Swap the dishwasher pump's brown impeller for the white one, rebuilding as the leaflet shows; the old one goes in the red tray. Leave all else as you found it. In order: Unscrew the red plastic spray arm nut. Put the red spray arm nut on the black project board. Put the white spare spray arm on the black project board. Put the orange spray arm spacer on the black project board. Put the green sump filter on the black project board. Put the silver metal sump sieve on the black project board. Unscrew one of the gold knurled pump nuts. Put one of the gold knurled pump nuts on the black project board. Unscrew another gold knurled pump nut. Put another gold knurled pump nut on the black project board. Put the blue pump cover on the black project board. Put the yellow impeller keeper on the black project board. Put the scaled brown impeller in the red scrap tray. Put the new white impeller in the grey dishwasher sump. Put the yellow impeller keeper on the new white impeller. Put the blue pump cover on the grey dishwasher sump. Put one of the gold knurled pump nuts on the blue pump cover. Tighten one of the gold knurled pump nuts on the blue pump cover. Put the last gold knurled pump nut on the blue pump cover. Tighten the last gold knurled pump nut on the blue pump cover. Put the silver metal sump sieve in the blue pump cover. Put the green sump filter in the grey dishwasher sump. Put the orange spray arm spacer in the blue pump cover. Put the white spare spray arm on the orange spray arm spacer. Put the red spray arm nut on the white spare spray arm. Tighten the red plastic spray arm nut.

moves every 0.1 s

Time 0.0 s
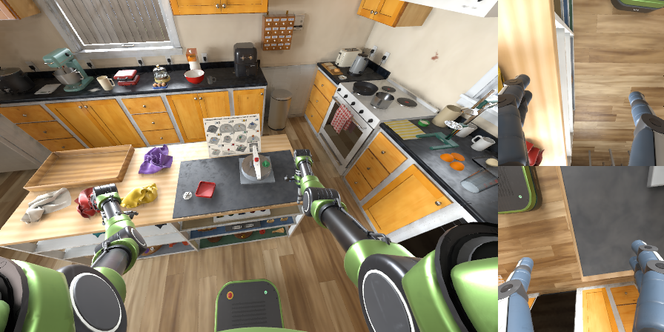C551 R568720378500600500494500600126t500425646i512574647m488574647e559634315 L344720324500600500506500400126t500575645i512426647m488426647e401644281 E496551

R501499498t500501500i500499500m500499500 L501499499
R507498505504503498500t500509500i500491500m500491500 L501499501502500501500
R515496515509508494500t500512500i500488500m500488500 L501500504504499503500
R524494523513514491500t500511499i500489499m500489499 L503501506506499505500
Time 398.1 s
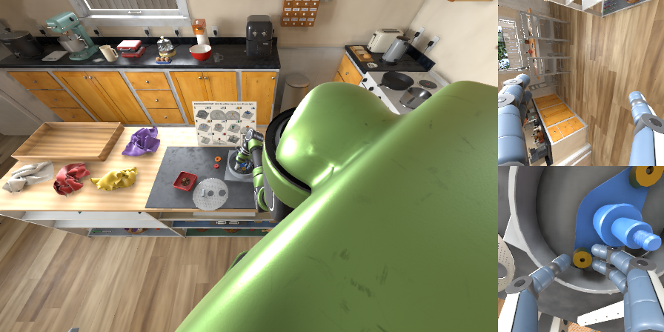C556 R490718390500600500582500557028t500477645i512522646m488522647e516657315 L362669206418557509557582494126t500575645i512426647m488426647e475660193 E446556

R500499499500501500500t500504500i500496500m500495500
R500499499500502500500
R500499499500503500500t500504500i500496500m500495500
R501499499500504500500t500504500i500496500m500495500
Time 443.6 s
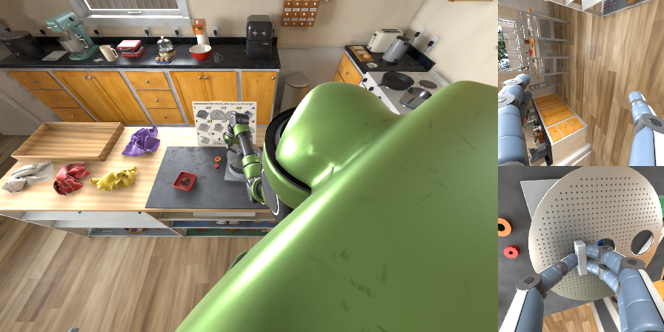C556 R481698405521598498597479494006t500489644i512513646m488512646e510653323 L362669206418557509557582494126t500575645i512426647m488426647e475660193 E446556

R501519499t500519490i500481491m500482491
R501519499
R500519499
R500519498
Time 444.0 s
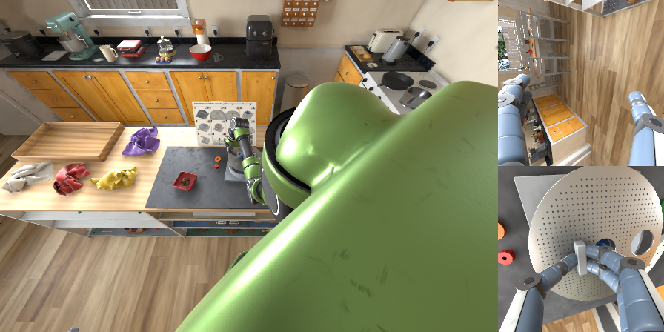C556 R481704405521598498597478494006t500489644i512512646m488512646e510653322 L362669206418557509557582494126t500575645i512426647m488426647e475660193 E446556

R500519498
R500518498
R500516499
R500514499
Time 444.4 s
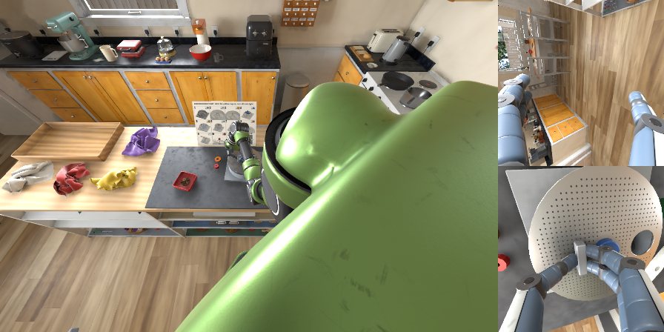C556 R481711405521598498597478494006t500489644i512512646m488512646e510654322 L362669206418557509557582494126t500575645i512426647m488426647e475660193 E446556

hold
R501504499
R501500499
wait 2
Rt500510496i500490497m500491497
Rt500501500i500500501m500499500
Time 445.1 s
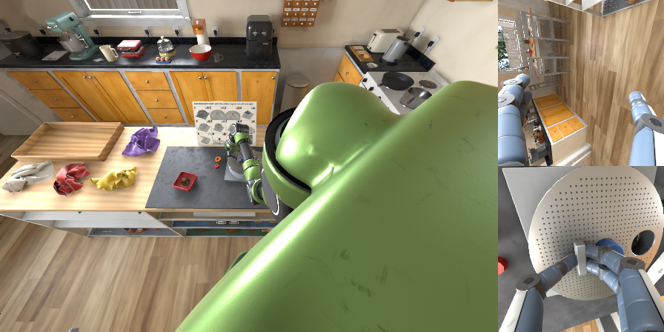C556 R481713405522598499597478494007t500488645i512512646m488512646e510654322 L362669206418557509557582494126t500575645i512426647m488426647e475660193 E446556

Rt500499500i500502500m500502500
Rt500499500m500502500
Ri500502499
Rt500500499i500502500
R501499499m500502500
R501498499
R501494499i500503501
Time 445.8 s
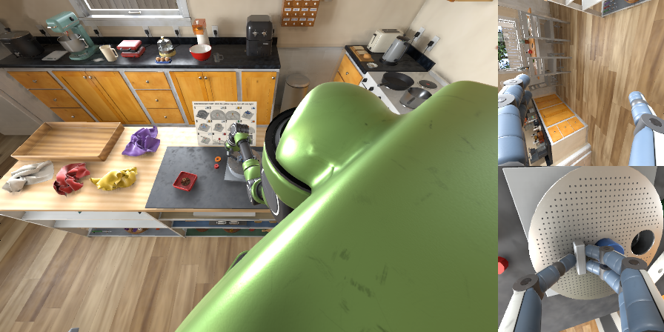C556 R481713405522598498597478494011t500485644i512513646m488513646e510654322 L362669206418557509557582494126t500575645i512426647m488426647e475660193 E446556

R501486499m500502500
R501475499m500502500
R501463499t500501500i500502500
R504458499i500500499
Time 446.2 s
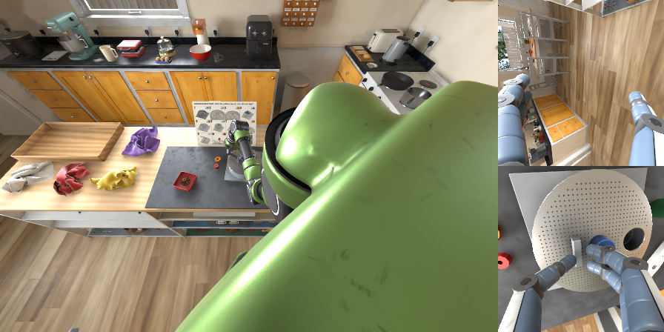C556 R481708405522598499597478494012t500485644i512515647m488515646e510654322 L362669206418557509557582494126t500575645i512426647m488426647e475660193 E446556

R511458500500501501500t500499501i500499500
R524467502500502502500t500498501i500500501m500500501
R541478505500503503500t500498501i500500501
R554490506500504504500
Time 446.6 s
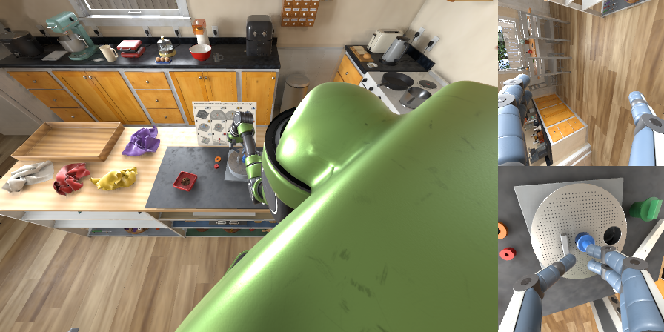C556 R487695406520598499598480492014t500484645i512516647m488516647e512654323 L362669206418557509557582494126t500575645i512426647m488426647e475660193 E446556

R563499507500504504500t500499500
R565505507500504504500
R566509508500505504500
R565511508500505504500
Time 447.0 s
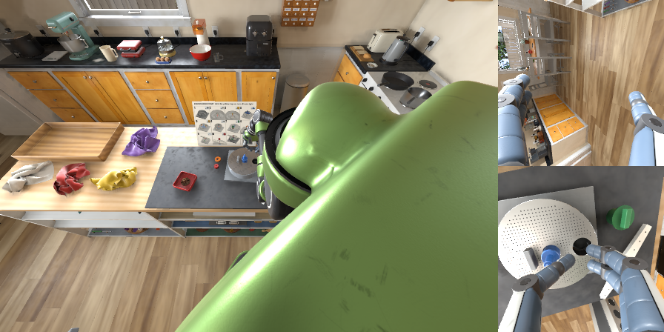C556 R505695409515599498598485488015t500484645i512516647m488515647e519654323 L362669206418557509557582494126t500575645i512426647m488426647e474660193 E446556

R565513508501505503500
R562516507501504503500
R557519506501504503500
R544521504
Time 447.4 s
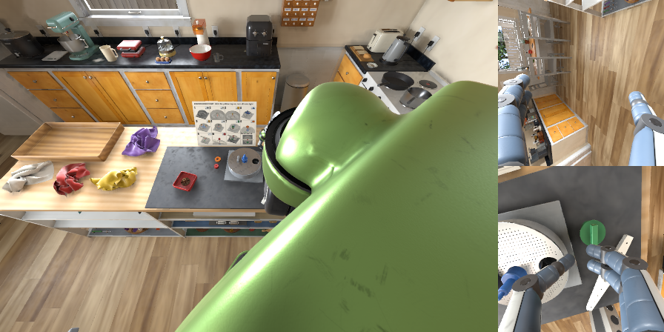C556 R526700412511599498598489483015t500484645i512516647m488515647e527653325 L362669206418557509557582494126t500575645i512426647m488426647e474660193 E446556

R528521502501502502500
R514517500
R505510499
hold
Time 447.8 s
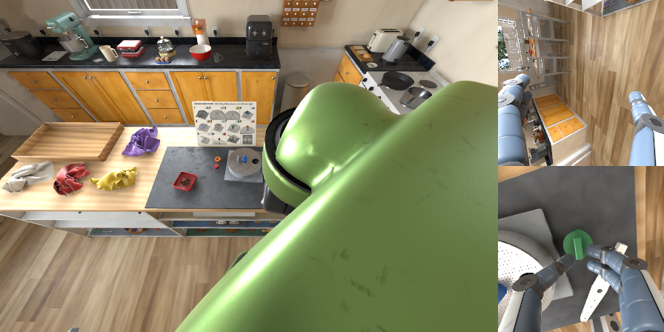C556 R535707413508600498598492480015t500484645i512516647m488515647e530652326 L362669206418557509557582494126t500575645i512426647m488426647e474660193 E446556

hold
hold
hold
R500505499t500496500i500504500m500504500
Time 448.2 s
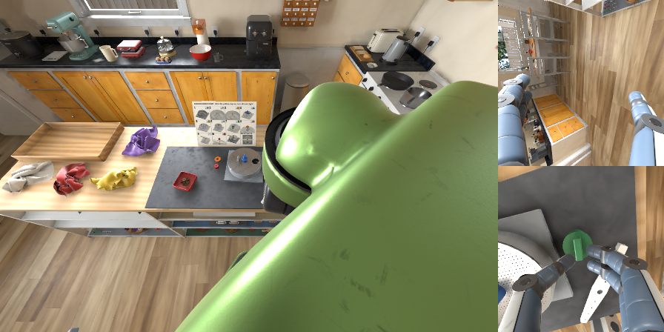C556 R535707413508600498598491480015t500483645i512516647m488516647e530652326 L362669206418557509557582494126t500575645i512426647m488426647e474660193 E446556

R499511499
R499518499
R499520499
R500518499
